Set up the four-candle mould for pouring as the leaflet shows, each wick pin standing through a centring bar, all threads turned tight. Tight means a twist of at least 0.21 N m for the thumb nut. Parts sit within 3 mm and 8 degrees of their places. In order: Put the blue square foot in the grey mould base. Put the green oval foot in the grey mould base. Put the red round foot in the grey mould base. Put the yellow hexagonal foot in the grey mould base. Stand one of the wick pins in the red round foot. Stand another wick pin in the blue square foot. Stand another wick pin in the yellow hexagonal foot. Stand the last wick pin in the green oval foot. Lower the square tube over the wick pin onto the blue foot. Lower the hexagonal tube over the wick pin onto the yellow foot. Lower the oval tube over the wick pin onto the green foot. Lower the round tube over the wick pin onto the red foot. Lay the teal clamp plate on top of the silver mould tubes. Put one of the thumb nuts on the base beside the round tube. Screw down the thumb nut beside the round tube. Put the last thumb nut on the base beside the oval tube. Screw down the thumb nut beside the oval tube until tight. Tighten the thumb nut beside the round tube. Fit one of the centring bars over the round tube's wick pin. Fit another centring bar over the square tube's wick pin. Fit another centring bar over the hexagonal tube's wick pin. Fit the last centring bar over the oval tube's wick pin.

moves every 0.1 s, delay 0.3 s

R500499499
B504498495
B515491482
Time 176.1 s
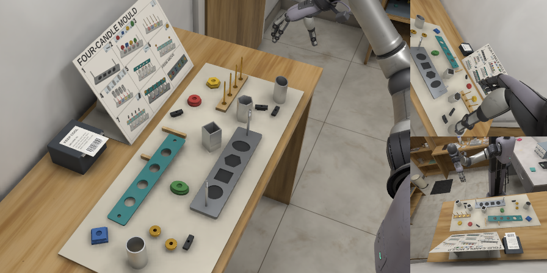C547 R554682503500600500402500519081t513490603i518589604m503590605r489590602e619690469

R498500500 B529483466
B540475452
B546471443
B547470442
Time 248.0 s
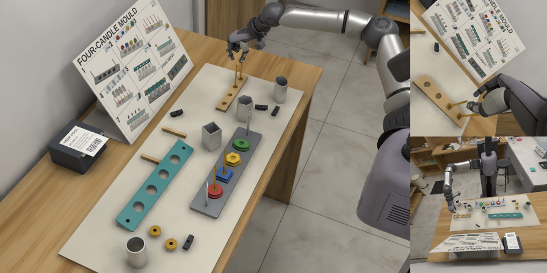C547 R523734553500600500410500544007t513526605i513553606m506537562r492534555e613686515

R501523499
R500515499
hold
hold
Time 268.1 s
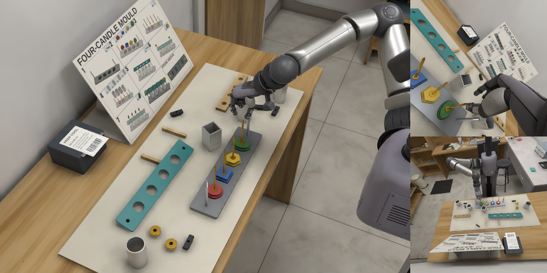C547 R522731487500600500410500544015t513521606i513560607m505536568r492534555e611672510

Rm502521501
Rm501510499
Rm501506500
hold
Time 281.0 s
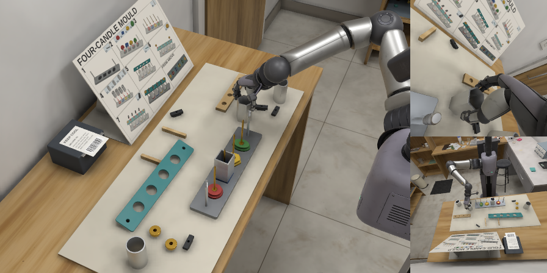C547 R528748519500600500439500579050t513507605i520570605m505571605r492534555e614680514

Rt501512498i499495499m500497498
R500497499m500495498r500500497
R500488498t501513498i499490499m500491499
R499474495500501500500m500492499r500500498
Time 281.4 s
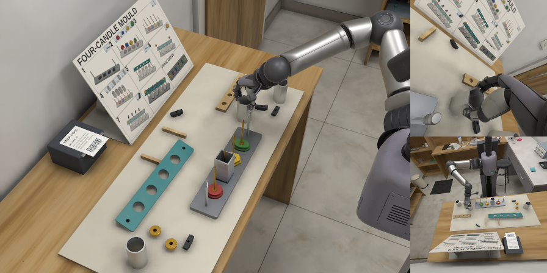C547 R528748519500600500439500579040t513514605i520566605m505566605r492534554e614680514

R497458487r500500498e503487495
R495445478t501514498r500500498e500481492
R493437470500501500500e497476489
R492435464i500492499r500500498e492471485
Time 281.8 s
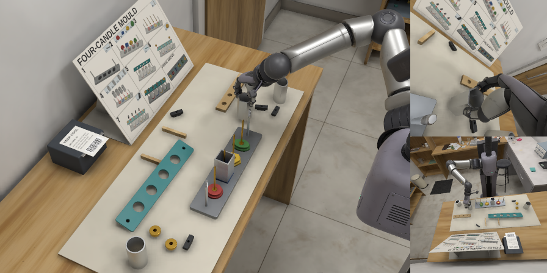C547 R528744518500600500439500579039t513513605i520564605m505565605r492534552e614679513

R490444454500502500500e485469481
R488455444500502500500e477468477
R486472434500503499500r500501498e469470473
R485486430e464472470
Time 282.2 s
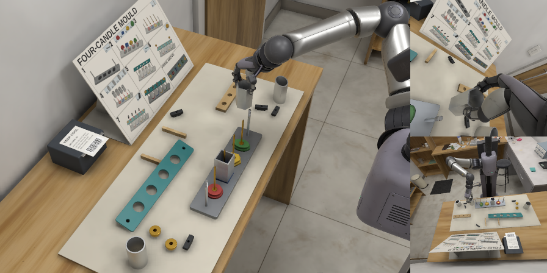C547 R525723508500600500440500580039t513513605i520564605m505564605r492534549e614672510

R486496433500502500500e464478470
R488500442500502500500e468483473
R492505458r500501500
R495508473
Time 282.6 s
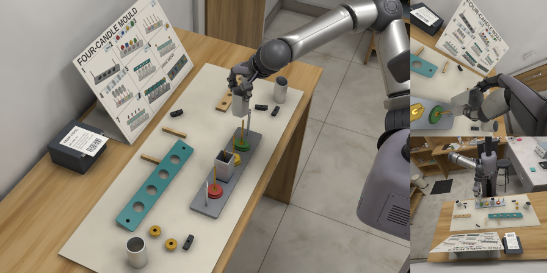C547 R521714486500600500442500582039t513513605i520564605m505564605r492535547e604661501

R497508487
hold
hold
hold
